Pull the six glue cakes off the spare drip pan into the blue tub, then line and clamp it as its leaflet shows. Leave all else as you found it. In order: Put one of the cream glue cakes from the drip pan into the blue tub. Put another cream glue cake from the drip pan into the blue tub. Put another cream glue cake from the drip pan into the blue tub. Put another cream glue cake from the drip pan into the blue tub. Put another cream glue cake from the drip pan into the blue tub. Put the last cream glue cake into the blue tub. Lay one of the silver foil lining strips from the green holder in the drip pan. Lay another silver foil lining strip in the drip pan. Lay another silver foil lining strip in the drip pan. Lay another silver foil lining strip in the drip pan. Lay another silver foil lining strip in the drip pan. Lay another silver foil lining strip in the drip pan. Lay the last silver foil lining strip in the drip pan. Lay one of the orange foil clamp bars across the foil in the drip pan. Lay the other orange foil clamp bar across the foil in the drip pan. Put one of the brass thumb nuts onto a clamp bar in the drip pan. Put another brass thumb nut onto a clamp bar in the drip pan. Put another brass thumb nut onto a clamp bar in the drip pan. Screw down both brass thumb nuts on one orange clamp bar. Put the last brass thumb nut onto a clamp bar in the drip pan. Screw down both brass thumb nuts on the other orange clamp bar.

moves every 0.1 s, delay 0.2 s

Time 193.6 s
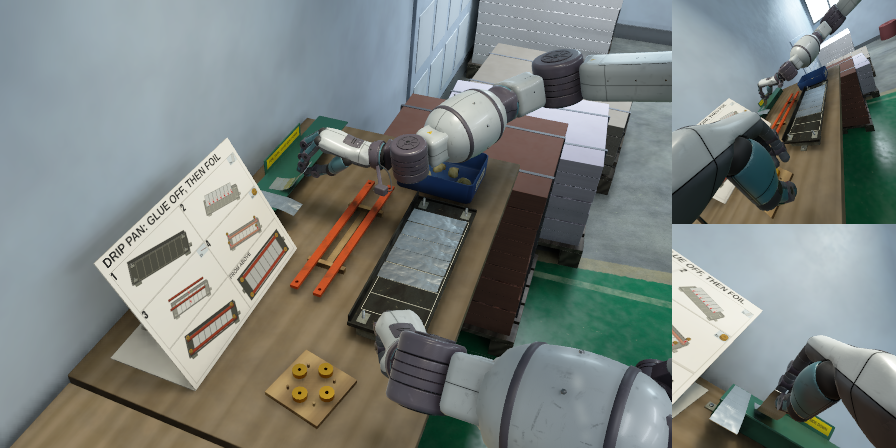C539 R484701557435570529436429528000t522548653i529564655m506566654e633667596 L524698405497598517520517403034t521469653i530415655m506415654e621623316

R530488470e504499505
R536496464e503504502
R540501461e502508499
R540500460e500508496
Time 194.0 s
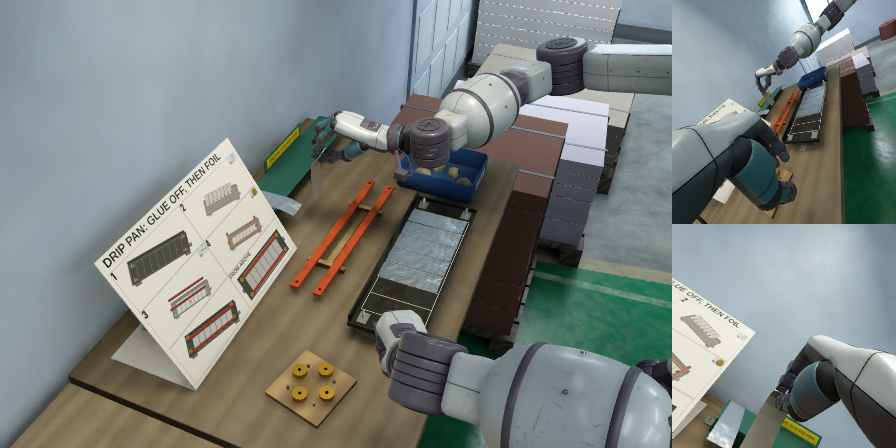C539 R494689548435570529436429528000t522548653i529564655m506566654e635663599 L524698405497598517520517403034t521469653i530415655m506415654e622623316

R538501459e497509492
R535501458e494509489
R530501454e488509482
R524501451e483509476
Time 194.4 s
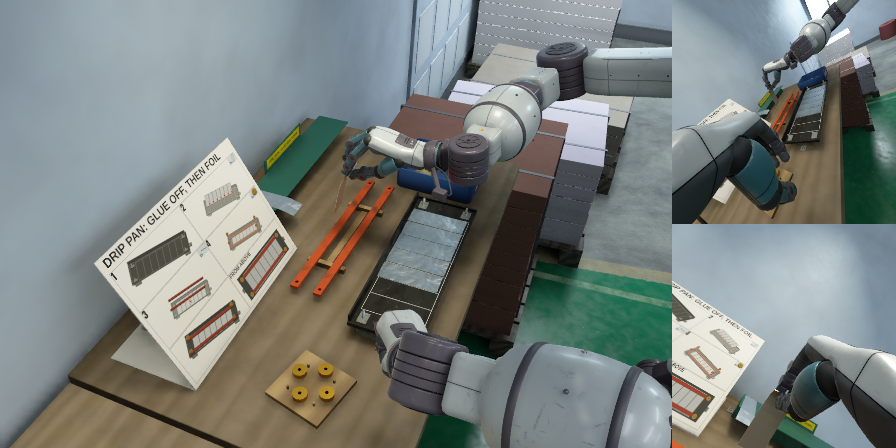C539 R511689531435570529436429528000t522548653i529564655m506566654e635666598 L524698405497598517520517403034t521469653i530415655m506415654e622623316

R517501447e478509468
R513501445e476509463
R511501446e477508461
R510502449e479508461
